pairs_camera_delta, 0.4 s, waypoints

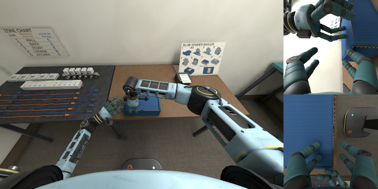R -51 92 633, 0 62 79, 0 79 -62, 49, tips 19 -33 131, 19 32 131, -19 32 131, -19 -33 131. L -149 55 621, 73 -59 35, 7 57 82, 65, tips 19 41 131, 19 -40 131, -19 -39 131, -19 39 131. Base. Head 0 52. Camera 1473, 0 -62 -78

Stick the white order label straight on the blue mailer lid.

R: position x=+37 y=-31 z=-43 rotation rx=-1.7 ry=+3.3 rz=+10.8 grip=-35 thumb thumb_x=+0 thumb_y=+15 thumb_z=-1 index index_x=+0 index_y=-17 index_z=-2 middle middle_x=+0 middle_y=-17 middle_z=-2 ring ring_x=+0 ring_y=+18 ring_z=-3 | L: position x=-10 y=-31 z=-22 rotation rx=+3.4 ry=-4.9 rz=+13.0 grip=-37 thumb thumb_x=+0 thumb_y=-19 thumb_z=+0 index index_x=+0 index_y=+20 index_z=+0 middle middle_x=+0 middle_y=+20 middle_z=+0 ring ring_x=+0 ring_y=-20 ring_z=+0 | base forward=+0 left=+0 turn_left=+0.0
